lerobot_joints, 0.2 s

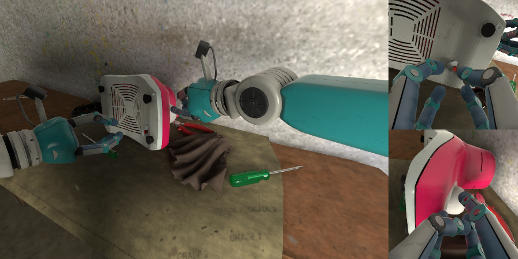R joints 62 -1 -67 59 53 -14 137, 502 243 156, 35 87 -34, 57 -49 -66, 0, tips 0 18 108, 18 0 130, 0 27 132, -18 0 131. L joints -22 1 19 121 72 -43 98, 389 349 118, 95 -27 -18, 7 -38 92, 24, tips 0 15 124, 23 0 125, 0 -23 125, -22 0 125. Torso joints 432. Head 26 31. Camera 157 39 327, 77 37 -52, 44 -90 0
{"right_j1.pos": 62.2, "right_j2.pos": -1.1, "right_j3.pos": -67.3, "right_j4.pos": 58.9, "right_j5.pos": 53.3, "right_j6.pos": -14.0, "right_j7.pos": 136.9, "right_grip.pos": 0, "right_thumb_x.pos": 0.0, "right_thumb_y.pos": 17.6, "right_thumb_z.pos": 108.5, "right_index_x.pos": 17.9, "right_index_y.pos": 0.0, "right_index_z.pos": 130.4, "right_middle_x.pos": 0.0, "right_middle_y.pos": 26.5, "right_middle_z.pos": 132.3, "right_ring_x.pos": -17.9, "right_ring_y.pos": 0.0, "right_ring_z.pos": 130.6, "left_j1.pos": -22.3, "left_j2.pos": 1.2, "left_j3.pos": 18.8, "left_j4.pos": 121.4, "left_j5.pos": 71.9, "left_j6.pos": -42.7, "left_j7.pos": 97.7, "left_grip.pos": 19, "left_thumb_x.pos": 0.0, "left_thumb_y.pos": 15.1, "left_thumb_z.pos": 123.6, "left_index_x.pos": 23.0, "left_index_y.pos": 0.0, "left_index_z.pos": 125.5, "left_middle_x.pos": 0.0, "left_middle_y.pos": -22.8, "left_middle_z.pos": 125.0, "left_ring_x.pos": -21.7, "left_ring_y.pos": 0.0, "left_ring_z.pos": 125.0, "t1.pos": 432.1, "pan.pos": 26.0, "tilt.pos": 31.5}

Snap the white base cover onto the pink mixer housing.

{"right_j1.pos": 62.2, "right_j2.pos": -1.1, "right_j3.pos": -67.3, "right_j4.pos": 58.9, "right_j5.pos": 53.3, "right_j6.pos": -14.0, "right_j7.pos": 136.9, "right_grip.pos": 0, "right_thumb_x.pos": 0.0, "right_thumb_y.pos": 19.1, "right_thumb_z.pos": 107.1, "right_index_x.pos": 18.3, "right_index_y.pos": 0.0, "right_index_z.pos": 130.8, "right_middle_x.pos": 0.0, "right_middle_y.pos": 23.8, "right_middle_z.pos": 132.2, "right_ring_x.pos": -18.5, "right_ring_y.pos": 0.0, "right_ring_z.pos": 130.7, "left_j1.pos": -22.3, "left_j2.pos": 1.2, "left_j3.pos": 18.8, "left_j4.pos": 121.4, "left_j5.pos": 71.9, "left_j6.pos": -42.7, "left_j7.pos": 97.7, "left_grip.pos": 0, "left_thumb_x.pos": 0.0, "left_thumb_y.pos": -23.9, "left_thumb_z.pos": 109.6, "left_index_x.pos": 18.3, "left_index_y.pos": 0.0, "left_index_z.pos": 129.8, "left_middle_x.pos": 0.0, "left_middle_y.pos": -18.3, "left_middle_z.pos": 129.6, "left_ring_x.pos": -21.7, "left_ring_y.pos": 0.0, "left_ring_z.pos": 131.0, "t1.pos": 432.1, "pan.pos": 26.0, "tilt.pos": 31.5}
